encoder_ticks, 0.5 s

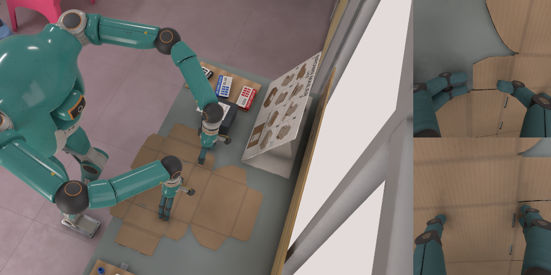R joints 99 41 -85 75 91 -76 146, 564 -98 16, 1 0 -100, -1 -100 0, 126, tips 0 -75 145, 12 75 146, -12 76 146. L joints 104 40 -98 61 -69 65 -53, 609 118 10, 0 -13 -99, 0 -99 13, 46, tips 0 32 129, 12 -31 131, -12 -31 131. Torso joints 444. Base. Camera 813 -632 1358, -14 52 -84, 93 36 6
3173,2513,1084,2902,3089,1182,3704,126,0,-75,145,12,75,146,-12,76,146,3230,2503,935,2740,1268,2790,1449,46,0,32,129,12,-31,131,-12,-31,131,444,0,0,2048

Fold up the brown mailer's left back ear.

3162,2505,1077,2890,3083,1192,3698,119,0,-75,146,12,71,148,-12,70,149,3224,2492,934,2730,1264,2783,1449,46,0,32,130,12,-31,131,-12,-31,131,443,0,0,2048
